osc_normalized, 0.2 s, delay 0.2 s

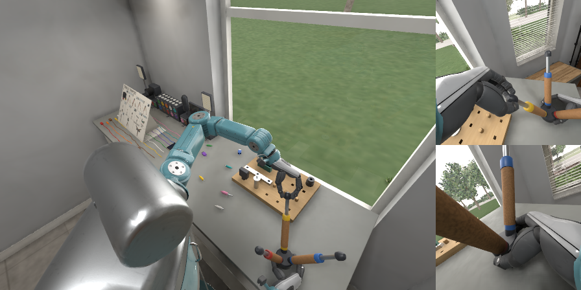R 458 156 17, -3 93 -36, 100 3 0, 60, tips 15 9 124, 24 84 126, 7 83 125. L 458 291 238, 1 -45 -89, -100 -1 0, 18, tips 15 -29 124, 24 -62 125, 6 -63 126. Base. Camera 286 -167 863, -11 75 -65, 99 9 -6

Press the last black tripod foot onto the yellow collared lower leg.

[0.000, 0.000, 0.000, 0.000, 0.000, 0.000, 0.06, 0.000, 0.000, 0.000, 0.000, 0.000, 0.000, 0.000, 0.000, 0.000, 0.000, -0.034, -0.058, 0.000, 0.000, 0.000, 0.30, 0.000, 0.037, 0.000, 0.000, -0.035, -0.001, 0.000, -0.029, -0.002, 0.000, 0.000, 0.000]
